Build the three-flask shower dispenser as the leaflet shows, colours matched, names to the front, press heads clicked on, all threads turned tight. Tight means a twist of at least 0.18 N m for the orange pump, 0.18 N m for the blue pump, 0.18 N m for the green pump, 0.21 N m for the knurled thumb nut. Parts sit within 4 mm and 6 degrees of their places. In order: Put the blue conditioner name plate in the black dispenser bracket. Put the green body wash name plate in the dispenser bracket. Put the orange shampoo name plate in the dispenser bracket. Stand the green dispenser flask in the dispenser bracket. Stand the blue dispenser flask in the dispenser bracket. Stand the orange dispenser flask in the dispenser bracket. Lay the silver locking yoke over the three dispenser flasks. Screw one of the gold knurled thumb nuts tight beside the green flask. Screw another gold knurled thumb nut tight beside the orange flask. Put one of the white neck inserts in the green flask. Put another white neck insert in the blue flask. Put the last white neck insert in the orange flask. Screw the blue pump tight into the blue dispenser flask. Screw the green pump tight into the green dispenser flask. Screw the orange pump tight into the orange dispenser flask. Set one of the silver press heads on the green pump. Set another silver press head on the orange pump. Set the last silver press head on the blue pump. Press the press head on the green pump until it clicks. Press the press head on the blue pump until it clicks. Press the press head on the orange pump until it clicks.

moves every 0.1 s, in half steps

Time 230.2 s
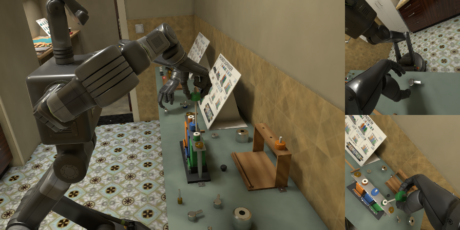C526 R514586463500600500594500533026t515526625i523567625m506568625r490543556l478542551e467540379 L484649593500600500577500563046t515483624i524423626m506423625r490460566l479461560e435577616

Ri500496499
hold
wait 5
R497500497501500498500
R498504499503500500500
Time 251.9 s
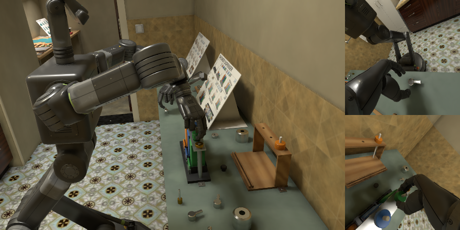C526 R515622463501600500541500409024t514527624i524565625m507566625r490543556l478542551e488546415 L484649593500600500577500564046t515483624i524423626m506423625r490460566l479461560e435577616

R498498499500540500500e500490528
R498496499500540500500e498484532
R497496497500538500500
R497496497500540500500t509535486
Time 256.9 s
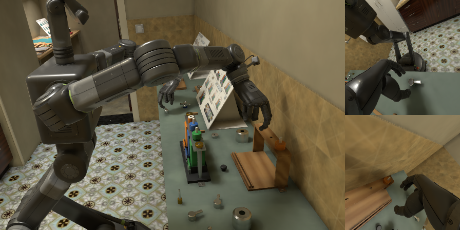C526 R563607448499600500558500419054t514512624i523582626m506582626r490541566l479539559e488546418 L484649593500600500577500563046t515483624i524423626m506423625r490460566l479461560e435577616

R578504474501464498500
R571514476501468498500
R558524480501474498500
R541532487501482498500
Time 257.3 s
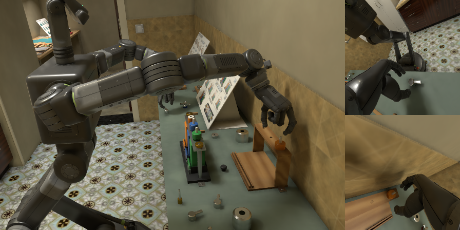C526 R577610443499600500573501432054t514512624i523582626m506582626r490541566l479539559e491553418 L484649593500600500577500563046t515483624i524423626m506423625r490460566l479461560e435577616

R522532492501490498500
R508524496
R500512497
hold
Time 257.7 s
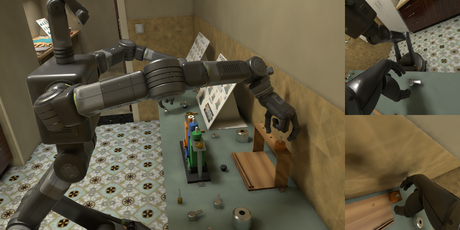C526 R580615443499600501576501435054t514512624i523582626m506582626r490541566l479539559e492557419 L484649593500600500577500563046t515483624i524423626m506423625r490460566l479461560e435577616

hold
hold
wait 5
R506524499498498499500t501506500i500495500m500494500
R512550502t501512500i500490500m500489500
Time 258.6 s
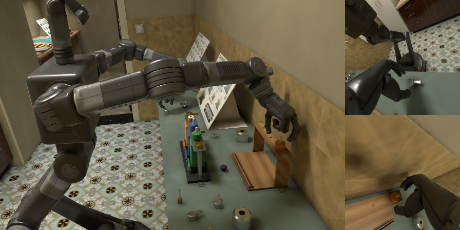C526 R580617443500600500576500435053t514513624i523581626m506581626r490541566l479539559e492558419 L484649593500600500577500563046t515483624i524423626m506423625r490460566l479461560e435577616

R506550502t500513500i500488500m500487500
R501532498t500511500i500488500m500487500
R497514497t500510500i500489500m500494500
Rt500498500i500494500m500499500
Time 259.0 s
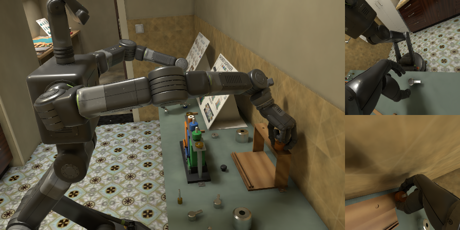C526 R582625443500600500577500436028t515525625i523568626m506568626r490541566l479539559e493563421 L484649593500600500577500563046t515483624i524423626m506423625r490460566l479461560e435577616

Rt500502499i500498499m500496498
Rt501509497i499497498m500493497r500500498l500500499
Rt501515496i499496498m500492497r500500497l500500497
hold
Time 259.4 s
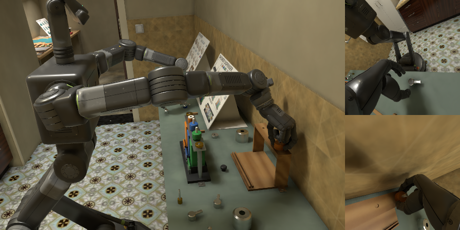C526 R582625443500600500577500436026t515525624i523566625m506567625r490541565l479539558e493563421 L484649593500600500577500564046t515483624i524423626m506423625r490460566l479461560e435577616

Rt501512497i500495499m500493498r500500497
Rr500500497l501501498
Rl501501498
Rr500500497l501501498
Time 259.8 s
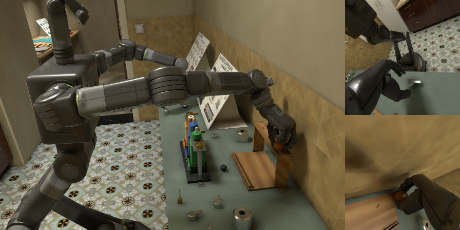C526 R581625443500600500577500436026t515526624i524566625m506567626r490541561l479540555e493563421 L484649593500600500577500563046t515483624i524423626m506423625r490460566l479461560e435577616

Rl500500498
hold
R497494497r500501497l500500498
R497480497
R498460499
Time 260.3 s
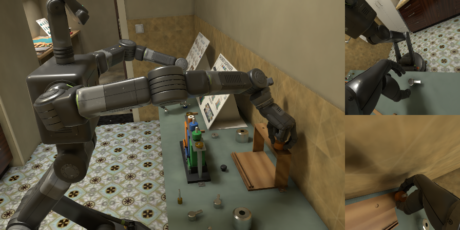C526 R581624443500600500577500436026t515526624i524566625m506567626r490541558l479541553e493562421 L484649593500600500577500563046t515483624i524423626m506423625r490460566l479461560e435577616

R498436499r499501498l500501499
R498420499
R497406497
R496396499
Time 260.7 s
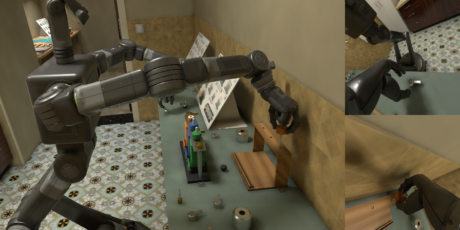C526 R582610443500600500577500436026t515526624i524566625m506567626r490542556l478541552e492555421 L484649593500600500577500563046t515483624i524423626m506423625r490460566l479461560e435577616

R487398507500498500500
R472408518500492500500
R448436535500480500500
R426464550500470500500
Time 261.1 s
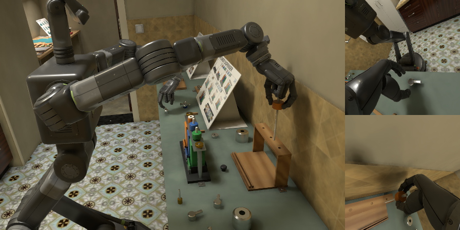C526 R576589448500600500581499441026t515526624i524566625m506567626r490542556l478541551e488545419 L484649593500600500577500564046t515483624i524423626m506423625r490460566l479461560e435577616

R416482558502464501500t500513497i499494499r500501499l500500499
R414486561502462501500t501514496i499493498m500492497
R415490563500462500500t501516496m500491497
R415490563500462500500t501517496i498492498m499490497
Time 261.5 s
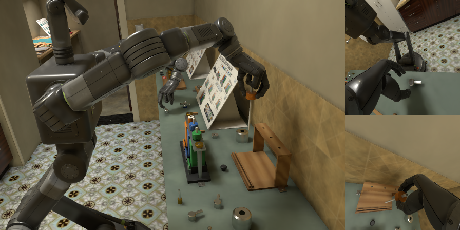C526 R560586460500600500593499462025t515526624i524565625m507567626r490543556l478542551e482537409 L484649593500600500577500564046t515483624i524423626m506423625r490460566l479461560e435577616

R415490563502462501500e481476482
R417490561500462503500
R415488560500462503500
R415490560502464501500
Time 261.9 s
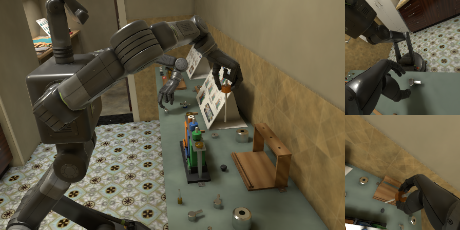C526 R540584476500600499600500494025t515526624i523565625m506567626r490543555l478542551e478533406 L484649593500600500577500563046t515483624i524423626m506423625r490460566l479461560e435577616

R417488561502464501500
R417490561502462501500t501514496i499494498m500492497
R419492558502464501500t501513497m501493498
R426494553500468500500e494488513
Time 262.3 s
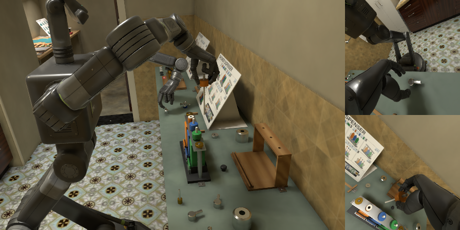C526 R522582489500600500598500521025t515526624i523565625m506567626r490543555l478542551e477531407 L484649593500600500577500563046t515483624i524423626m506423625r490460566l479461560e435577616

R439502543500476500500t500512497i500495499e496488517
R452510533502484501500
R469516519
R484516507
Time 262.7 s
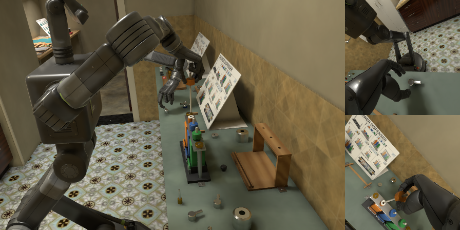C526 R512584497500600500594500533025t515526624i524566625m507567626r490543555l478542551e477529410 L484649593500600500577500564046t515483624i524423626m506423625r490460566l479461560e435577616

R494508501
hold
hold
hold
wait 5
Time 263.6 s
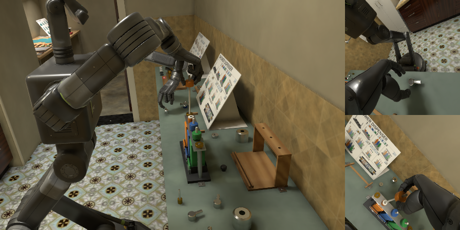C526 R511586498500600500594500533025t515526624i524566625m507567626r490543555l478542551e477529410 L484649593500600500577500563046t515483624i524423626m506423625r490460566l479461560e435577616

R497502497498498499500
R498506499
R498508499500500497500
R498508499
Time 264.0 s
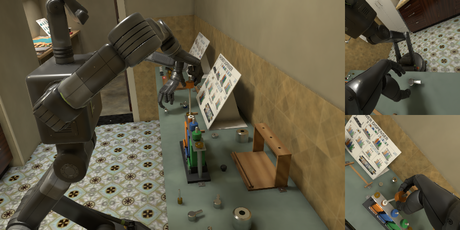C526 R512587498501600499594499534025t515526624i524566625m507567626r490543555l478542551e477530411 L484649593500600500577500563046t515483624i524423626m506423625r490460566l479461560e435577616

R497510497t502512497
R497510497
R498510496
R498498496t501514497i499494498m499492497
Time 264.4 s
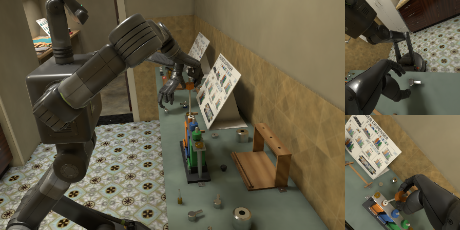C526 R512589498502600500594498534025t516526624i524566625m507567626r490543555l478542551e478530411 L484649593500600500577500564046t515483624i524423626m506423625r490460566l479461560e435577616

hold
R498498499
hold
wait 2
Rt500512497i499495499m500493498
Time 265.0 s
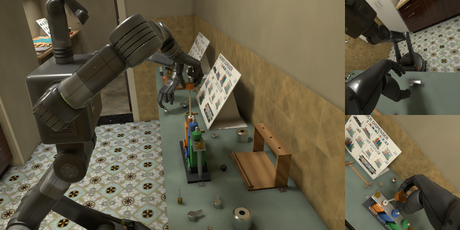C526 R512588498501600499594499534025t516526624i524565625m506567626r490543555l478542551e478530411 L484649593500600500577500563046t515483624i524423626m506423625r490460566l479461560e435577616

R498494496
R498490499498500499500
R498492499495500496500
R497496500494500498500
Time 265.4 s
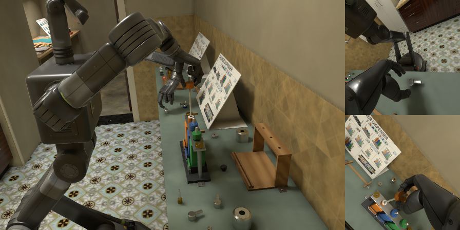C526 R512588498503600497594499534025t515526624i524566625m506567626r490543555l478542551e477529412 L484649593500600500577500563046t515483624i524423626m506423625r490460566l479461560e435577616

R497500497
R498502496
R498504496
R498504499
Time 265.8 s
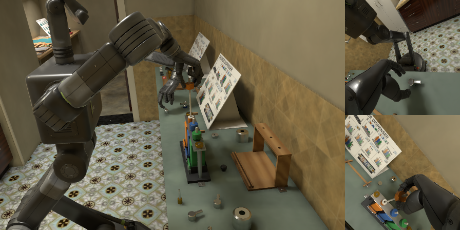C526 R512588498502600496594499534025t515526624i524566625m506567626r490543555l478542551e478529412 L484649593500600500577500564046t515483624i524423626m506423625r490460566l479461560e435577616

R498504499
R498504499
R497506497
R497508497
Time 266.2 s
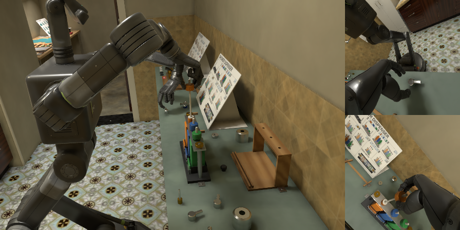C526 R511590498502600496594499534025t515526624i524566625m506567626r490543555l478542551e478530413 L484649593500600500577500563046t515483624i524423626m506423625r490460566l479461560e435577616

R498510496
R498510496
R497510497
R498510499
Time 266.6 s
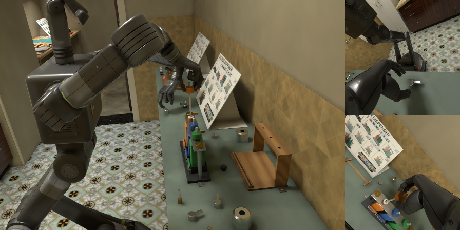C526 R511593498502600496594499534025t515526624i524566625m506567626r490543555l478542551e479531413 L484649593500600500577500563046t515483624i524423626m506423625r490460566l479461560e435577616

R498510499
R497508497
R497508497
hold
